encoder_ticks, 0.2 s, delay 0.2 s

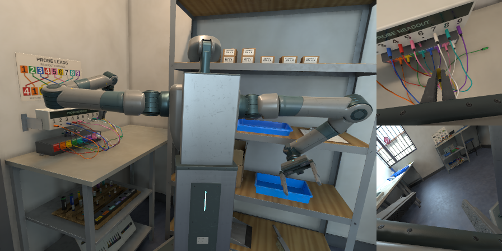R joints 69 110 -134 136 -84 93 -101, -118 -427 820, -89 31 -33, 45 66 -60, 128. L joints 79 93 -60 125 -100 104 -95, 414 595 1004, 19 30 -94, 84 -54 0, 10. Torso joints 623. Base. Camera -889 128 1235, 98 -7 -20, -6 -100 4
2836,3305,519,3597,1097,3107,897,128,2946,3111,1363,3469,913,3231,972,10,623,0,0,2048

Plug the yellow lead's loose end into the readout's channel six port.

2835,3305,519,3597,1096,3107,897,128,2899,3116,1343,3318,843,3176,930,0,623,0,0,2048
